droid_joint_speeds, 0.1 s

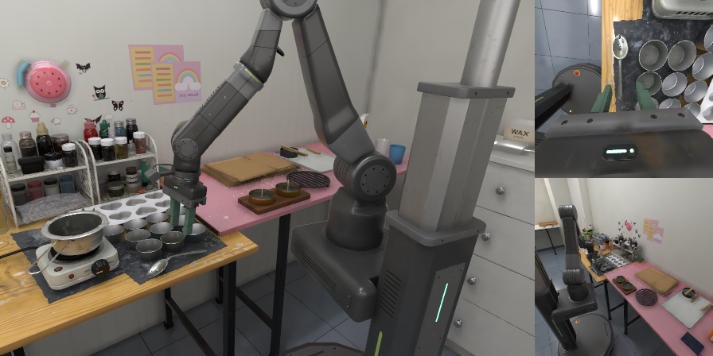R joints -76 37 102 2 34 -41, 222 414 864, 1 12 -99, 91 42 6, 43. Torso joints 440. Base. Camera -545 560 1292, 84 -41 -36, -42 -90 5

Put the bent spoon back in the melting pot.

[0.25, -0.06, 0.19, 0.60, -0.22, -0.50, 0.64, 0.000, 0.000, 0.000, 0.00]
